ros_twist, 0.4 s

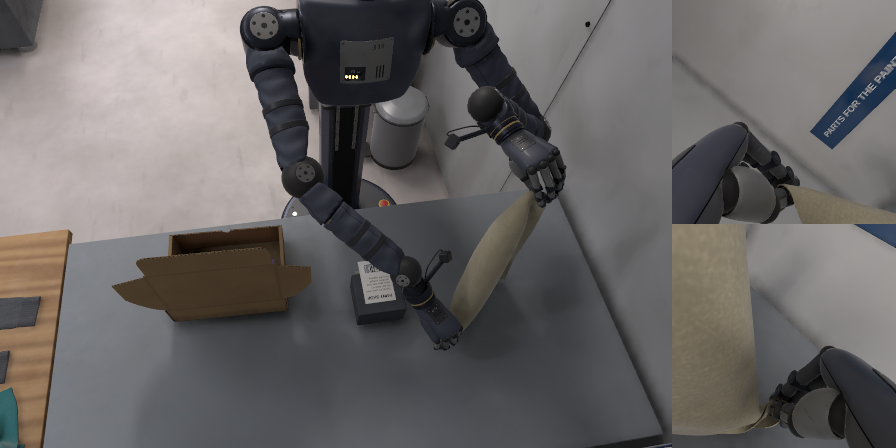R 688 134 47, 16 24 -96, 85 45 26, 0, tips 19 47 124, 22 58 128, 5 41 122, -13 47 122, -27 49 109. L 541 277 406, 63 41 -66, -71 -6 -70, 0, tips 13 -40 124, 21 -49 125, 5 -49 125, -12 -47 121, -28 -49 110. Base. Camera 986 -214 1196, -49 9 -87, 14 99 3

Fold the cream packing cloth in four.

right_twist: {linear: {x: 0.011, y: 0.006, z: 0.003}, angular: {x: 0.00, y: 0.00, z: 0.00}}
right_gripper: {position: 0.000}
right_thumb: {thumb_x: -0.008, thumb_y: -0.080, thumb_z: 0.037}
right_index: {index_x: 0.003, index_y: 0.056, index_z: 0.019}
right_middle: {middle_x: -0.001, middle_y: 0.047, middle_z: 0.012}
right_ring: {ring_x: -0.003, ring_y: 0.041, ring_z: 0.005}
right_little: {little_x: -0.006, little_y: 0.034, little_z: 0.003}
left_twist: {linear: {x: 0.000, y: 0.000, z: 0.000}, angular: {x: 0.00, y: 0.00, z: 0.00}}
left_gripper: {position: 0.000}
left_thumb: {thumb_x: 0.000, thumb_y: 0.000, thumb_z: 0.000}
left_index: {index_x: 0.000, index_y: 0.000, index_z: 0.000}
left_middle: {middle_x: 0.000, middle_y: 0.000, middle_z: 0.000}
left_ring: {ring_x: 0.000, ring_y: 0.000, ring_z: 0.000}
left_little: {little_x: 0.000, little_y: 0.000, little_z: 0.000}
cmd_vel: {linear: {x: 0.000, y: 0.000}, angular: {z: 0.000}}
